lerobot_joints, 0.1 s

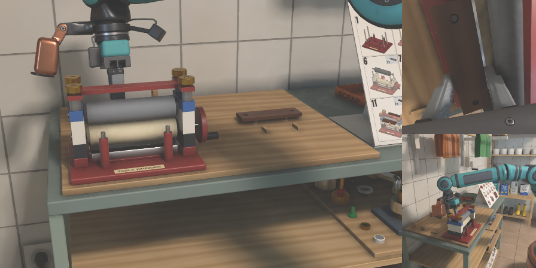R joints -27 32 67 7 92 -59, 817 416 856, -23 2 -97, -97 8 23, 42. Camera -106 592 1149, 88 -32 -35, -35 -94 -1
{"j1.pos": -27.0, "j2.pos": 32.0, "j3.pos": 67.0, "j4.pos": 7.0, "j5.pos": 92.1, "j6.pos": -58.7, "grip.pos": 38}

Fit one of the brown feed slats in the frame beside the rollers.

{"j1.pos": -27.0, "j2.pos": 32.0, "j3.pos": 67.6, "j4.pos": 6.9, "j5.pos": 91.4, "j6.pos": -58.8, "grip.pos": 35}
